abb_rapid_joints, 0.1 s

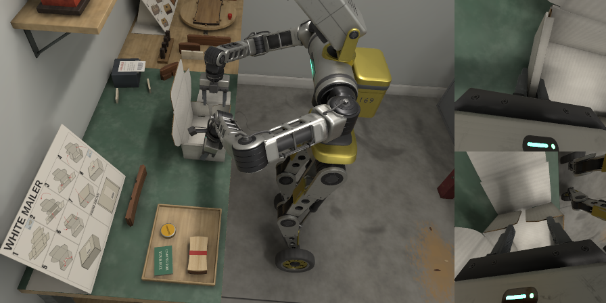R joints 53 25 -54 99 61 -106 150, 437 -93 91, -1 9 -100, -100 3 1, 66. L joints 89 35 -117 107 59 -59 83, 459 130 26, 33 -2 -94, -3 -100 1, 11. Torso joints 473. Base. Camera 351 977 1082, 1 -64 -77, -100 -6 4
T_ROB_R: MoveAbsJ [53.1,25.2,-54.3,99.1,61.4,-105.9,150.4], vmax, fine, tool0;
T_ROB_R: g_MoveTo 66.4;
T_ROB_L: MoveAbsJ [88.7,34.6,-116.9,106.8,59.1,-59.5,83.1], vmax, fine, tool0;
T_ROB_L: g_MoveTo 11.3;
Set_torso [473.4];
Set_base [0.0,0.0,0.0];

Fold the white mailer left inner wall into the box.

T_ROB_R: MoveAbsJ [52.7,25.3,-54.7,99.1,60.7,-105.2,150.3], vmax, fine, tool0;
T_ROB_L: MoveAbsJ [88.8,34.8,-117.1,106.5,59.2,-59.7,82.7], vmax, fine, tool0;
T_ROB_L: g_MoveTo 8.9;
Set_base [-0.1,0.0,0.0];
